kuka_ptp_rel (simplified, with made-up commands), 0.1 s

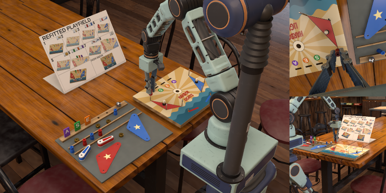R joints 9 40 -9 100 8 41 -22, 519 -137 100, 0 0 -100, 0 100 0, 13. Torso joints 365. Base. Camera -446 907 1154, 55 -57 -61, -72 -69 0

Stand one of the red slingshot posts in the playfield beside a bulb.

PTP_REL {A1 0.06, A2 0.34, A3 0.08, A4 0.05, A5 0.06, A6 -0.41, A7 -0.04}
GRIP(0.0)
